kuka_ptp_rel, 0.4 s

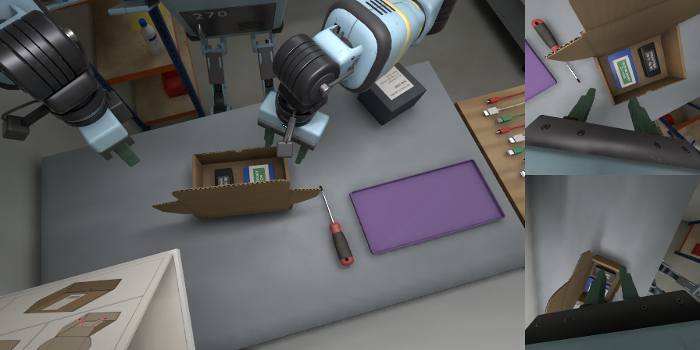R joints 152 27 -99 74 -71 99 -80, 585 -179 261, 12 -2 -99, -80 -60 -8, 24. L joints 138 27 -89 85 102 -90 27, 573 105 181, 12 -12 -99, -54 -84 3, 59. Torso joints 352. Base. Camera 801 62 703, -32 -1 -95, 8 100 -4

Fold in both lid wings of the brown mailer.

R: PTP_REL {A1 -3.89, A2 -13.20, A3 -1.23, A4 -27.12, A5 3.08, A6 3.67, A7 11.10}
L: PTP_REL {A1 0.36, A2 0.62, A3 4.21, A4 -11.21, A5 3.34, A6 -4.72, A7 -36.03}
L: GRIP(24.2)
